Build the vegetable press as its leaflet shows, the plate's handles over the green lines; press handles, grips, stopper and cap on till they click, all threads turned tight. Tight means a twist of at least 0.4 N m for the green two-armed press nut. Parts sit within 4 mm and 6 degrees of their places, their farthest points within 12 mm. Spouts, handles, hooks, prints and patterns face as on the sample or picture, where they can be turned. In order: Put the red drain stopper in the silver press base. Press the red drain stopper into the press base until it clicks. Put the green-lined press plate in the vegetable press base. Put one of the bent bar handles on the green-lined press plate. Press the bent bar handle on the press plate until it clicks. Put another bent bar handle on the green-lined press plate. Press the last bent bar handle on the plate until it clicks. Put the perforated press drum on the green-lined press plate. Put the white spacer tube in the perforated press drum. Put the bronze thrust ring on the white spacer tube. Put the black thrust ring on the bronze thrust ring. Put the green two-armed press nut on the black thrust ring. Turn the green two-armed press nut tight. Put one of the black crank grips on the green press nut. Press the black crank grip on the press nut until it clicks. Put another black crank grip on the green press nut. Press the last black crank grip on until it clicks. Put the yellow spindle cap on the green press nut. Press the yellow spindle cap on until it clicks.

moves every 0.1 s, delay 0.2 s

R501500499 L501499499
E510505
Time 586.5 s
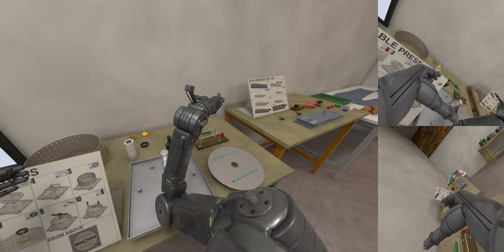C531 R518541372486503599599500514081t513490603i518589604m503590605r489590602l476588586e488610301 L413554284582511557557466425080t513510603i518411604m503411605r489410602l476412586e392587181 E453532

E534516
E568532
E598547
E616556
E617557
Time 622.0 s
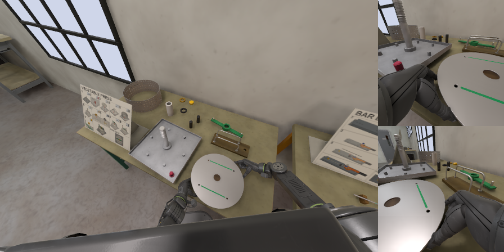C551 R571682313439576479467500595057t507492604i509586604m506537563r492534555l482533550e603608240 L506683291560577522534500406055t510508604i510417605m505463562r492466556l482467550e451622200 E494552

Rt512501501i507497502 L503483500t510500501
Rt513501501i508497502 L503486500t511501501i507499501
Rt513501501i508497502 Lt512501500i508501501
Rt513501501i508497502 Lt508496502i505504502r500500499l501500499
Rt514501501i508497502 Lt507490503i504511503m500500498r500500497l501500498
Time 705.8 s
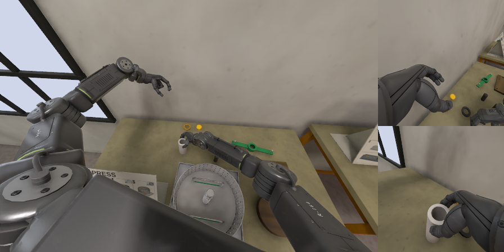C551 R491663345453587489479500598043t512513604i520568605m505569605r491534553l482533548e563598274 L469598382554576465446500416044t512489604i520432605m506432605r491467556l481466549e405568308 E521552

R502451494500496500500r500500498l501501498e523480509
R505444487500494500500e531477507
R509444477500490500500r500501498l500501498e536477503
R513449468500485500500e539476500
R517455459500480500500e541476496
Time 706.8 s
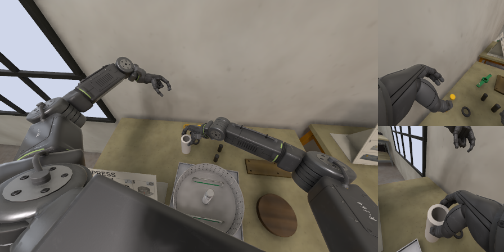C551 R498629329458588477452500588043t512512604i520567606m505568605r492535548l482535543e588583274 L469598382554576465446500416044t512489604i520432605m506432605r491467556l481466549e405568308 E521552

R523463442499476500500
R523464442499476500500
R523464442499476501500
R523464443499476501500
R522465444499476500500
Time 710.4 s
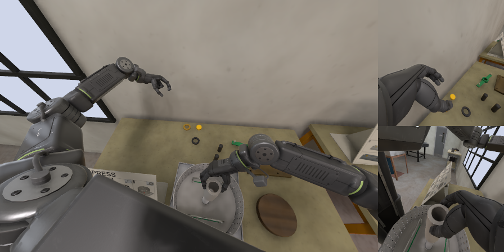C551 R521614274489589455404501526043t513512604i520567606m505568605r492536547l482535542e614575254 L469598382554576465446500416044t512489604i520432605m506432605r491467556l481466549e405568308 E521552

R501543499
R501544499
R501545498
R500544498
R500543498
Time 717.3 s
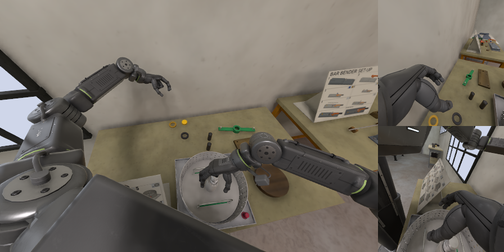C551 R521612274489589455404501526063t513502604i520577606m505577605r492534556l482533550e614575254 L469598382554576465446500416044t512489604i520432605m506432605r491467556l481466549e405568308 E521552

L500500498
hold
hold
hold
Lt500501500
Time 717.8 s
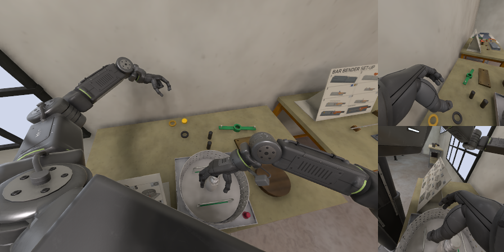C551 R521612274489589455403501526063t513502604i520577606m505577605r492534556l482533550e614575254 L469598382554576465446500416044t512489604i520432605m506432605r491467556l481466549e405568308 E521552

Lt500504500i499495501m499507498
Lt500511501i497488501m498519488
Lt500517500i495483500m499530469
Lt500517499i494485498m501523463
Lm501511472l501501501
hold
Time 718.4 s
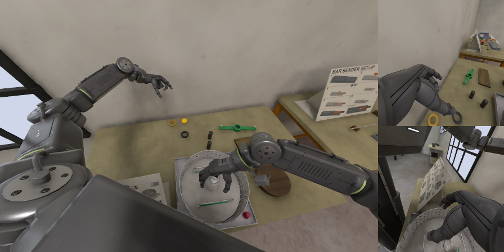C551 R521612274489589455403501526063t513502604i520577606m505577605r492534556l482533550e614575254 L469598382554576465446500416053t512503605i516417606m504458583r491467556l481466549e405568308 E521552

Lm500500495
Lm500500498
R506498501500502500500m500501500 L501503499500498500500t500492501i500504501
R517496506500506501500 L500515501500492501500t500491501
R532493512499511502500 L499528503500486502500i500504501
R546491518498515502500 L498539505500481503500t500498500i500505500
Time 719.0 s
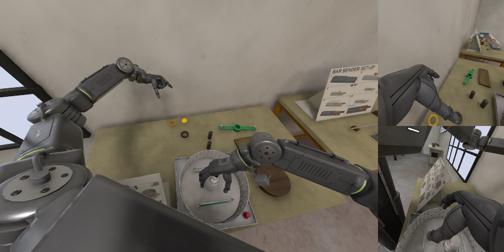C551 R521612274489589455404501526063t513502604i520577606m505577605r492534556l482533550e614575254 L469598382554576465446500416060t512510603i513411604m505463562r491467556l482467550e405568308 E521552

R556489523498518503500 L498545505501479503500t500493501i500510502r500499499
R560489525498520503500 L498548506501477503500t500499500i500501500r500499500
R562488526498521503500 L497549507501476503500t500501500i500500499
R562488526498522503500 L498549507500476503500i500498499
R562488526498522503500 L498549507500476503500
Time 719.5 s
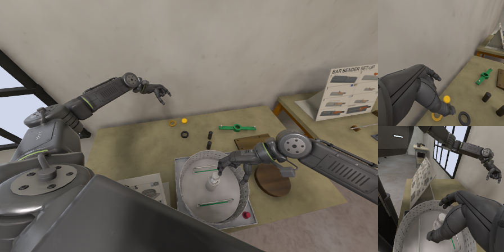C551 R536609282478587456410499543063t513502604i520577606m505577605r492534556l482533550e622570240 L468612385558578477466498406043t513499605i513422606m505463562r491466555l482467550e402572305 E521552

R562488525498521503500 L498549507500477503500
R562488525498521503500 L498548507501477503500
R562488525498521502500e504488486 L499548507501477503500
R562488526498522502500 L499548507501476503500
R562487526498522502500 L499548507501476503500
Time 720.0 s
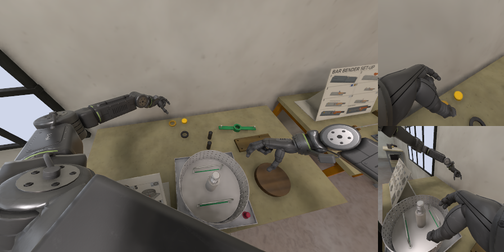C551 R563603295460584464430497571063t513502604i520577606m505577605r492534556l482533550e627566226 L467634389559581499502497400047t513502605i513420605m505463562r491466556l482467550e404577304 E521552

R561488525498521503500 L498546507501476503500
R561488525498521503500 L498544506501475503500e530539495
R561488525498521503500 L498541505500477503500e532535496
R561488526498522502500 L498539505500481503500e533530497
R561487526498522502500 L498538505500487502500e533525499
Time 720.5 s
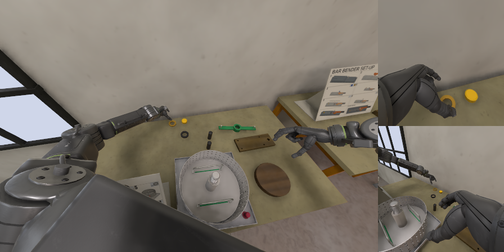C551 R589598306447581476454497589063t513502604i520577606m505577605r492534556l482533550e628562223 L466654393553583518534498406047t513502605i513420605m505463562r491466556l482467550e413591303 E521552

R560487526498522502500 L498536503501492502500e531520500
R557488525498520502500 L498531501
R550490522498518502500 L499520500
R538492517499514502500 L499510499500499500500
R523495510499509501500 L499503499
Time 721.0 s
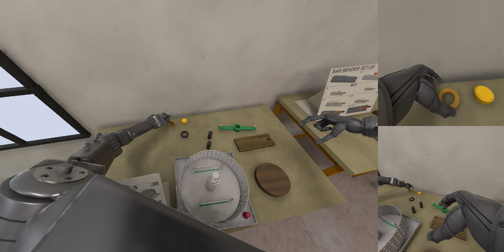C551 R614593318438578491484499599063t513502604i520577606m505577605r492534556l482533550e627561227 L465670395547584527551499414047t513502605i513420605m505463562r491466556l482467550e425601302 E521552

hold
hold
hold
hold
hold
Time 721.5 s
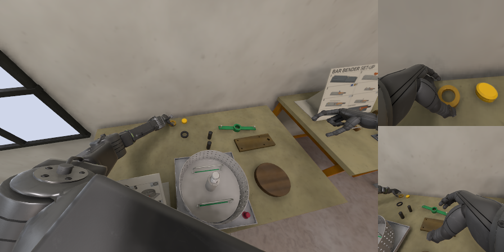C551 R624591323436577498496500600063t513502604i520577606m505577605r492534556l482533550e626561232 L465672395547584527551499414047t513502605i513420605m505463562r491466556l482467550e427602302 E521552

hold
R497499500 L498499500
hold
R497500500
hold
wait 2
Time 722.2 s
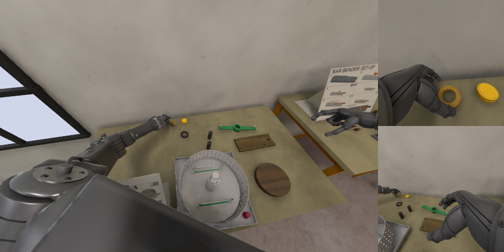C551 R623591323436577498496500600063t513502604i520577606m505577605r492534556l482533550e626561232 L465672395547584527551499414047t513502605i513420605m505463562r491466556l482467550e427602302 E521552

L500500499
L502505499
L504511500t500498500i500504500
L506514501t500495500i500506500
L506514501i500506500
L504509501t500496500i500506500
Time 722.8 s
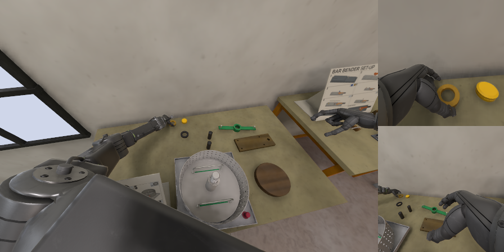C551 R623591323436577498496500600063t513502604i520577606m505577605r492534556l482533550e626561232 L466674396547584527551499414045t513500605i513422605m505463562r491466556l482467550e428602302 E521552

Lt500496500i500506500
Li500506500
Lt500497500i500505500
Lt500501500i500501500
R499499499 Lt500495500i500506500m500500499r500500499l500500499
Lt500488500i500512499m500500497r500500497l500500498
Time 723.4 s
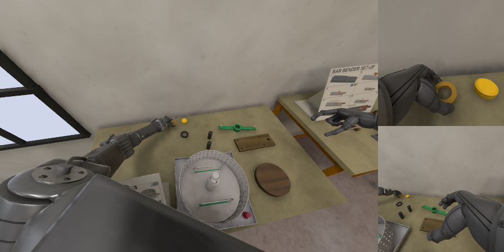C551 R623591323436577498496500600063t513502604i520577606m505577605r492534556l482533550e626561232 L467678396547584527551499414035t513495605i513430605m505463562r491466556l482467550e433604303 E521552

Lt500484499i501515498
L500495498m500500497l501500498
L500488498t501484499i502516498m500500497r500500498l501499498
L501477497r500500498
L503467492i501516498m500500497r500500498l500500498
L507462485500504500500r500500498l500500498
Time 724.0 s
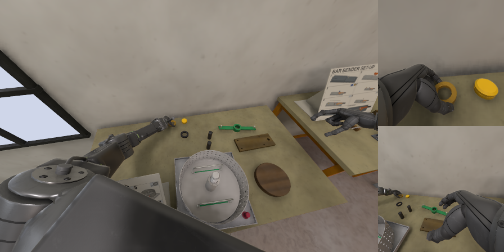C551 R623591323436577498496500600063t513502604i520577606m505577605r492534556l482533550e626561232 L467677396546584527551499414033t512494605i513432605m505463558r492466553l482467547e432604303 E521552

L511465477500510500500
L515469469500516500500m500500498r500500498l500500498e465484495
L519473461500521500500e465481494
L523474454500523500500e466479495
L525473450500525499500m500499498r500499498l500499499
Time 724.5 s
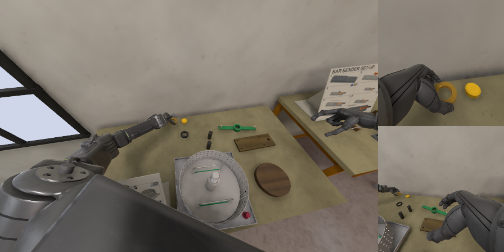C551 R623591323436577498496500600063t513502604i520577606m505577605r492534556l482533550e626561232 L471663390548585523544500410033t512494605i512432605m505463555r492466550l482466545e420600300 E521552

L527473447499525499500
L527473447499525499500
L528473446499525499500
L528472447500526499500
L528472447500526500500
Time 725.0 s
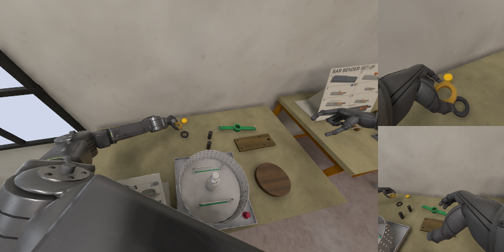C551 R623591323436577498496500600063t513502604i520577606m505577605r492534556l482533550e626561232 L482653370553585507513500401034t512494605i512432605m505462552r492465547l482465543e407591297 E521552

L528472447499526500500
L528472447499525499500
L528472447499525499500
L528472447500525499500
L529472447500526499500e503486511
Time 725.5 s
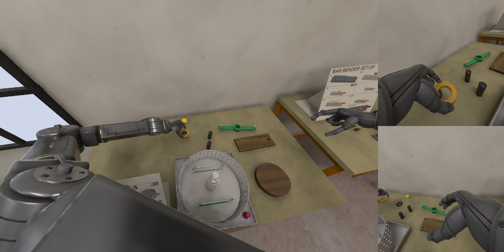C551 R623591323436577498496500600063t513502604i520577606m505577605r492534556l482533550e626561232 L494642348552585488477500403034t512494605i512432605m505462552r492465547l482465543e401583298 E521552

L529471447500526499500
L529471448499525500500
L529472447499525500500
L529472447499525500500r500499500
L529472447500525499500
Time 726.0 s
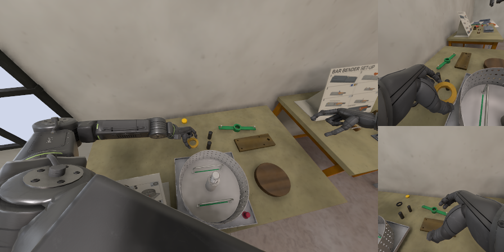C551 R623591324436577498496500600063t513502604i520577606m505577605r492534556l482533550e626561232 L505631327545585471445500416034t512494605i512432605m505462552r492465547l482465543e401578301 E521552

L529471447500525499500
L529472448500526499500
L527475451499526500500
L525479455499524500500
L522485460499520500500e534502519
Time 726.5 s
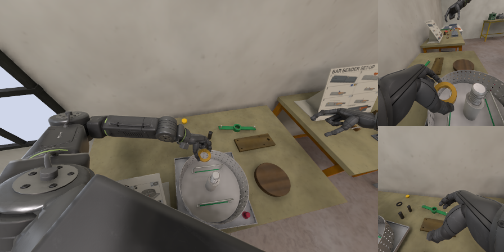C551 R623591324436577498496500600063t513502604i520577606m505577605r492534556l482533550e626561232 L517620305532584457420499440034t512494605i512432605m505462552r492464547l482465543e409579308 E521552

L517496468500515499500e528505513
L511511478500510499500e519508506
L505517487
L501514494
L499506498500501500500
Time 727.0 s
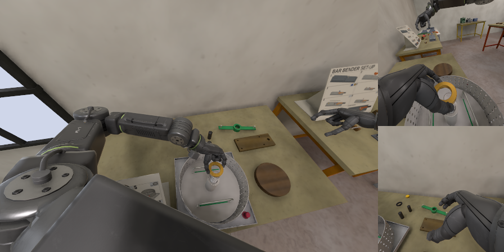C551 R623591323436577498496500600063t513502604i520577606m505577605r492534556l482533550e626561232 L526615290519584450407499464034t512494605i512432605m505462552r492464547l482465543e421581314 E521552

hold
hold
hold
L499499499
hold
hold
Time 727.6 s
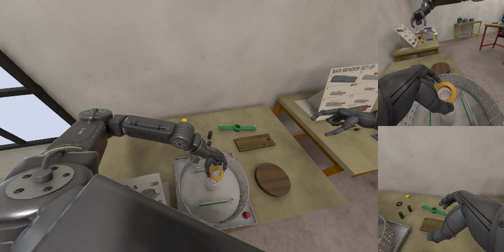C551 R623591323436577498496500600063t513502604i520577606m505577605r492534556l482533550e626561232 L526619289518584449406499466034t512494605i512432605m505462552r492464547l482465543e422582314 E521552

L499503498
L500506498
L500508498
L499509498
L499510499
L499511499
L499515499
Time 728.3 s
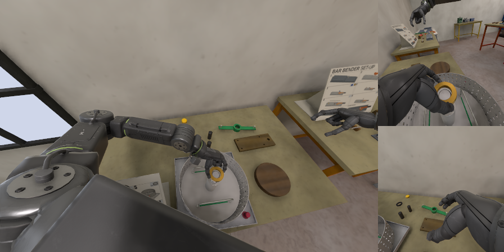C551 R623591323436577498496500600063t513502604i520577606m505577605r492534556l482533550e626561232 L527621288518584449406499466034t512494605i512432605m505462552r492464547l482465543e422584314 E521552

L499520499
L498525499
L498528499
L498525499
L499521499t500488499i501512499
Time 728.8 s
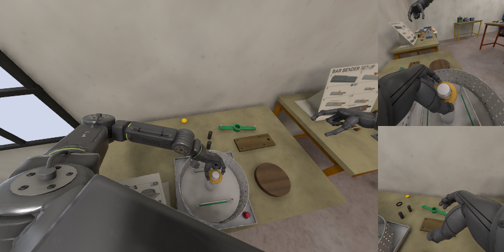C551 R623591323436577498496500600063t513502604i520577606m505577605r492534556l482533550e626561232 L527629288518584449406499466034t512494605i512432605m505462552r492464547l482465543e422587312 E521552

L498512499t500496500i500504500
Lt500501500i500499500
L497501499500500500500i500499500
Lt500502500i500498500
Lt500502500i500498500
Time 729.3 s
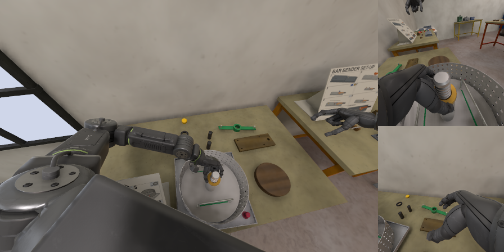C551 R623591323436577498496500600063t513502604i520577606m505577605r492534556l482533550e626561232 L527637288518584449406499466035t512495605i512431605m505462552r492464547l482465543e422590310 E521552

Lt500506500i500493500m500500502r500500501l500500501
Lt501506500i501491500m500501505r500501504l501502502
Lt501504500r500501503l500501504
Lt500501500m500500505r500501506l500501503
Lt500499500m500500505r500501504
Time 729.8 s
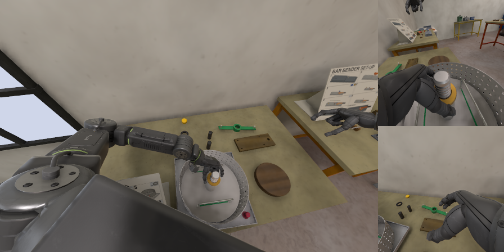C551 R623591324436577498496500600063t513502604i520577606m505577605r492534556l482533550e626561232 L526637288518584449406499466045t512500605i512424606m505462554r492465549l482466544e422590310 E521552

L499494499r500501504l500500501
L498483499m500501503l500500501
L499468499m500500501l500500501
L499453499m500500501l500500501
L497449503500499500500l501500502
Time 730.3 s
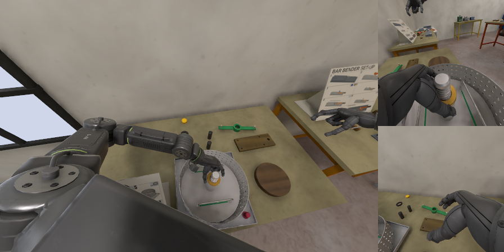C551 R623591323436577498496500600063t513502604i520577606m505577605r492534556l482533550e626561232 L526634288518584449406499466046t513501605i513420605m505464562r492467555l482467548e422589310 E521552

L494455510500497500500
L489473520500492500500
L484495531500486500500
L479513541500481500500e472492488
L475526549500478500500
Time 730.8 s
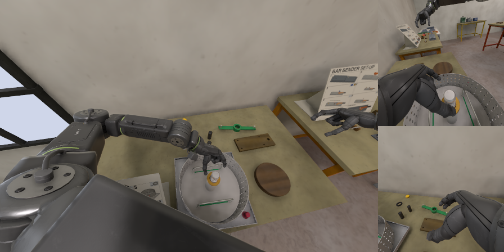C551 R623591324436577498496500600063t513502604i520577606m505577605r492534556l482533550e626561232 L524618292520584450408499461046t513501605i513420605m505463562r492467555l482467550e419582313 E521552

L473532553500477500500
L472535555501477500500
L472535555501478500500
L472536556501478500500
L473536556501478501500
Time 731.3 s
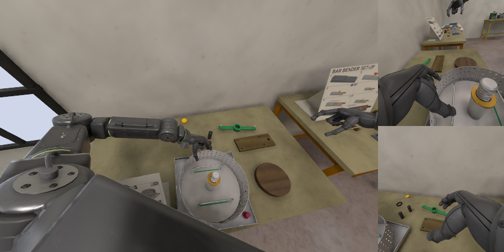C551 R623591324436577498496500600063t513502604i520577606m505577605r492534556l482533550e626561232 L515628313535584458424499435046t513501605i513420605m505463562r492467555l482467550e409580307 E521552

L473536555501478501500
L473535555501478500500
L473535555501477500500
L474535556501477500500
L474536555501477501500
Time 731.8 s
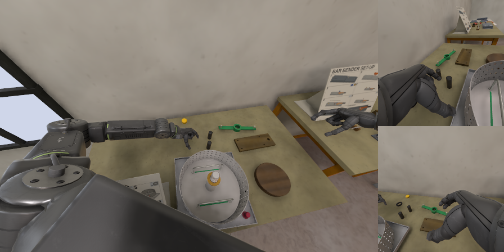C551 R623591324436577498496500600063t513502604i520577606m505577605r492534556l482533550e626561232 L504643337545584471448499415046t513501605i513420605m505463562r492467555l482467550e405583303 E521552

L474536555501477501500
L475536554501477501500
L477534550501478500500
L480533544501480500500
L484532534501485500500
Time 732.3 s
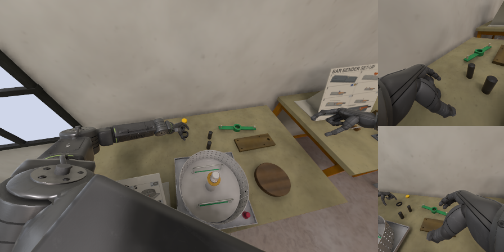C551 R623591323436577498496500600063t513502604i520577606m505577605r492534556l482533550e626561232 L494658360552585487477499403046t513501605i513420605m505463562r492467555l482467550e410590301 E521552

L489532522
L494527512
L498517505501498501500e513505504
L499507502e507502503
hold
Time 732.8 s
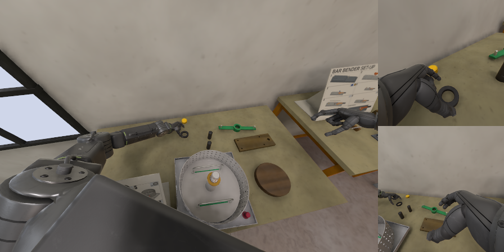C551 R623591323436577498496500600063t513502604i520577606m505577605r492534556l482533550e626561232 L488670372553585496493499400046t513501605i513420605m505463562r492467555l482467550e418597301 E521552

hold
hold
L502506499
L504513499t500498500i500502500
L506517499t500496500i500505500
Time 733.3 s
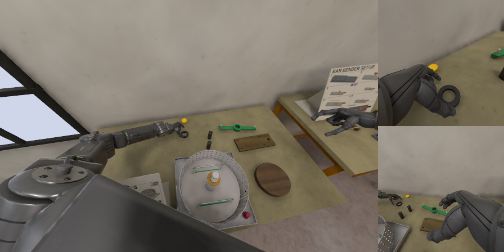C551 R623591323436577498496500600063t513502604i520577606m505577605r492534556l482533550e626561232 L488672372553585497494500400046t513501605i513420605m505463562r492467555l482467550e419598302 E521552

L506515499
L504510499t500496500i500504500
Lt500497500i500505500
Lt500497500
Lt500497500i500505500
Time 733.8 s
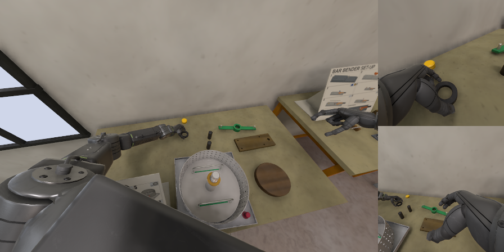C551 R623591323436577498496500600063t513502604i520577606m505577605r492534556l482533550e626561232 L490677372553585497494500400039t513497605i513426605m505463562r492467555l482467550e424601302 E521552

Lt500496500i500505500
hold
Lt499499500i500502500
Lt499493500i500507500m500500499r500499499
L500496498t500486500i501513499m500500497r500500497l500500498
L500489498t500484499i501515498
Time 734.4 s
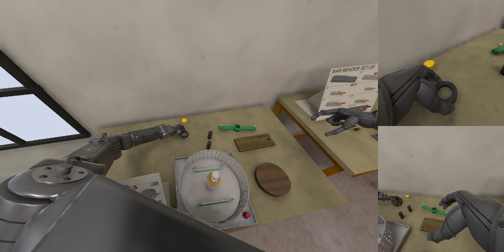C551 R623591324436577498496500600063t513502604i520577606m505577605r492534556l482533550e626561232 L490677373553585497494500400036t514495605i513430605m505463562r492467555l482467550e424601302 E521552

L500478498t500484499i501515498m500500497
L501465496500501499500i501515498m500500497r500500498l500500498
L503459489500504499500r500500498
L507458480500508500500m500500497r500500498l501500498
L511461469500513500500t502484498r500500498l501499498
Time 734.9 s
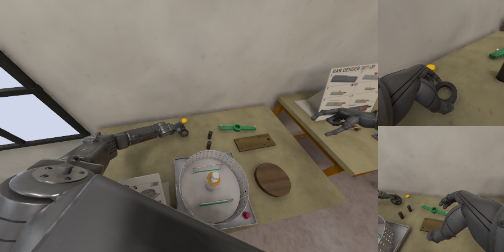C551 R623591323436577498496500600063t513502604i520577606m505577605r492534556l482533550e626561232 L491670372553585496493500400033t512494605i513431605m505463558r492467552l482467547e421599301 E521552

L516463460500518500500
L519465454500521499500m500500498r500500498l500500498
L521465449500522499500
L522465446499523499500
L522465444499523500500t501484499m500499499r499499499l500499499
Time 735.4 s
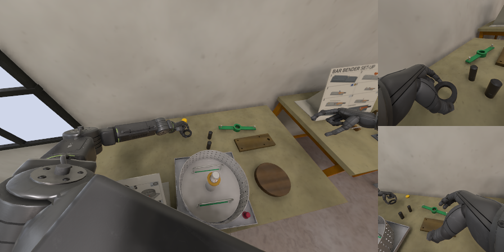C551 R623591323436577498496500600063t513502604i520577606m505577605r492534556l482533550e626561232 L497655358551585486473500404033t513493604i513431605m505463554r492467549l483466544e411591301 E521552

L522465444499523500500e494478509
L523465444499523500500e497480510
L523465444499523500500
L523465444499523499500r500499499l500499500
L523465444500523499500
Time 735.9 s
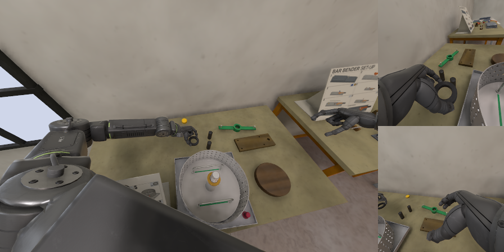C551 R623591323436577498496500600063t513502604i520577606m505577605r492534556l482533550e626561232 L505642338545585472447500415034t513494604i513431605m505462553r491466548l482465543e406583303 E521552

L523465444500524499500
L524464444500524500500
L523464444499523500500
L523466444499523500500
L522468446499524500500
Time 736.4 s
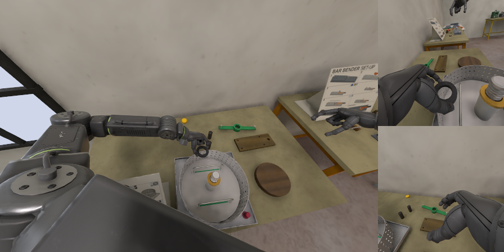C551 R623591323436577498496500600063t513502604i520577606m505577605r492534556l482533550e626561232 L515628316534585460423501436034t513494605i513431605m505462553r492465547l482465543e408579307 E521552

L521472450499523500500
L519478455499520500500e531499517
L515491464500515500500e526503512
L509508476500510499500e517507505
L504515487
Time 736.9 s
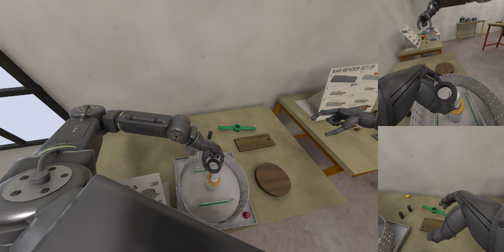C551 R623591323436577498496500600063t513502604i520577606m505577605r492534556l482533550e626561232 L525615293518585450406500466034t513494605i513431605m505462553r492465547l482465543e418578314 E521552

L500512494
L499506498
hold
hold
hold
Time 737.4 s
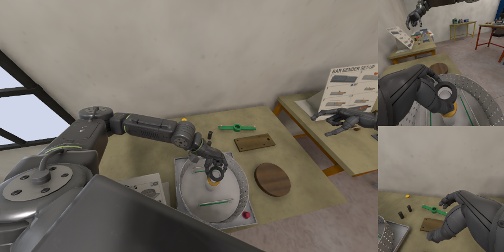C551 R623591323436577498496500600063t513502604i520577606m505577605r492534556l482533550e626561232 L526619288515585449404500472034t513494605i513431605m505462553r492465547l482465543e423581315 E521552

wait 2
L499502500499500501500
L499505500498500501500
L499508500498500501500
L499509499
L499509499
L498509499
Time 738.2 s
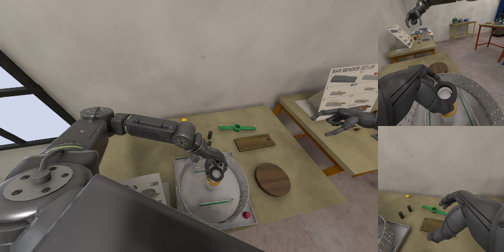C551 R623591323436577498496500600063t513502604i520577606m505577605r492534556l482533550e626561232 L527621289515584448404499472034t513494605i513431605m505462553r492465547l482465543e423582315 E521552

L498512499
L499516499
L499520499
L499522499500500500500
L499521499
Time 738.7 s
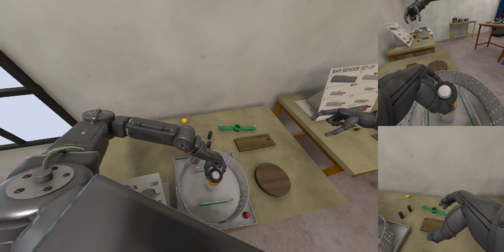C551 R623591323436577498496500600063t513502604i520577606m505577605r492534556l482533550e626561232 L526626289514584447404499472034t513494605i513431605m505462553r492465547l482465543e423584314 E521552

L499517499t501488500i501511499r500499500
L498511499t500496500i500504500
L497505499t500501500i500499500r500501500
Lt500501500i500499500r500501500
Lt500502500i500498500
